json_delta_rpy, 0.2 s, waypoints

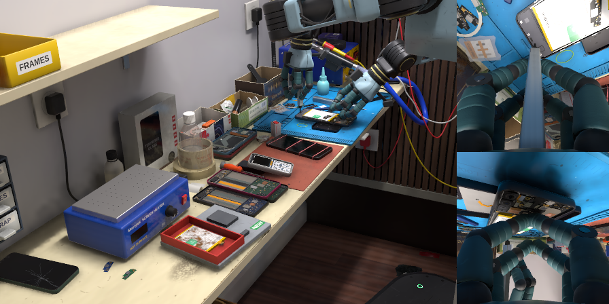R 379 -23 40, 54 47 -70, -66 75 -1, 0, tips 17 -8 128, 19 2 126, -19 5 128, -19 -6 128. L 498 23 80, 7 14 -99, -95 30 -2, 7, tips 18 13 131, 19 -10 131, -19 -5 130, -19 6 130. Base. Camera -528 1255 645, 66 -62 -42, -70 -71 -5

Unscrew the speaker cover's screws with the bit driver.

{"right": {"position": {"x": 0.9, "y": -1.2, "z": -9.3}, "rotation": {"roll": 0.0, "pitch": 0.6, "yaw": -0.1}, "thumb": {"thumb_x": 1.2, "thumb_y": 8.2, "thumb_z": -3.3}, "index": {"index_x": 0.0, "index_y": -11.1, "index_z": -5.1}, "middle": {"middle_x": 0.0, "middle_y": -15.6, "middle_z": -8.4}, "ring": {"ring_x": 0.0, "ring_y": 15.6, "ring_z": -8.3}}, "left": {"position": {"x": -16.5, "y": -3.4, "z": -6.2}, "rotation": {"roll": 0.4, "pitch": 0.0, "yaw": 61.5}, "grip": 0.00, "thumb": {"thumb_x": 0.4, "thumb_y": -15.6, "thumb_z": -6.7}, "index": {"index_x": 1.0, "index_y": 24.1, "index_z": -12.9}, "middle": {"middle_x": 0.0, "middle_y": 19.8, "middle_z": -11.4}, "ring": {"ring_x": 0.0, "ring_y": -20.8, "ring_z": -11.9}}, "base": {"forward": -0.1, "left": -0.1, "turn_left": 0.0}}
